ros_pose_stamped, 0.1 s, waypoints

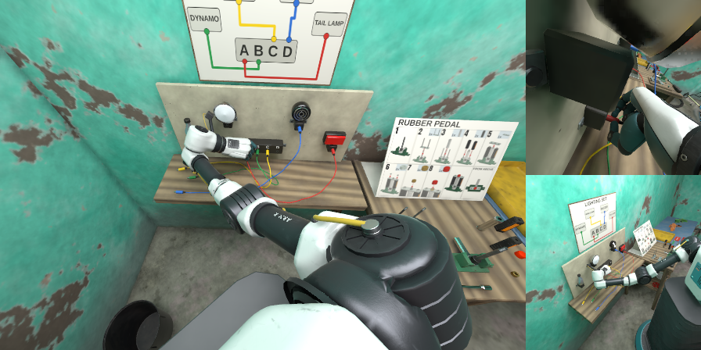R 542 -398 84, 10 -46 -88, -68 -68 28, 0, tips 14 36 106, 19 56 109, 7 46 62, -10 43 56, -22 42 51. Base. Head -41 48. Camera 71 -54 639, 48 -43 -76, -65 -76 3
pose: {position: {x: 0.5415, y: -0.3983, z: 0.0839}, orientation: {x: 0.907, y: -0.346, z: 0.131, w: 0.202}}
gripper: {position: 0.0001}
thumb: {thumb_x: 0.0140, thumb_y: 0.0356, thumb_z: 0.1059}
index: {index_x: 0.0187, index_y: 0.0559, index_z: 0.1092}
middle: {middle_x: 0.0068, middle_y: 0.0456, middle_z: 0.0623}
ring: {ring_x: -0.0102, ring_y: 0.0433, ring_z: 0.0560}
little: {little_x: -0.0218, little_y: 0.0417, little_z: 0.0510}
base: {forward: 0.0000, left: 0.0000, turn_left: 0.000}
head: {pan: -0.709, tilt: 0.839}

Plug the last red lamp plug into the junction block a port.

pose: {position: {x: 0.5440, y: -0.4004, z: 0.0851}, orientation: {x: 0.907, y: -0.346, z: 0.132, w: 0.202}}
gripper: {position: 0.0003}
thumb: {thumb_x: 0.0183, thumb_y: 0.0454, thumb_z: 0.1010}
index: {index_x: 0.0204, index_y: 0.0447, index_z: 0.1022}
middle: {middle_x: 0.0068, middle_y: 0.0456, middle_z: 0.0624}
ring: {ring_x: -0.0106, ring_y: 0.0430, ring_z: 0.0558}
little: {little_x: -0.0218, little_y: 0.0417, little_z: 0.0501}
base: {forward: -0.0003, left: 0.0001, turn_left: -0.001}
head: {pan: -0.703, tilt: 0.836}
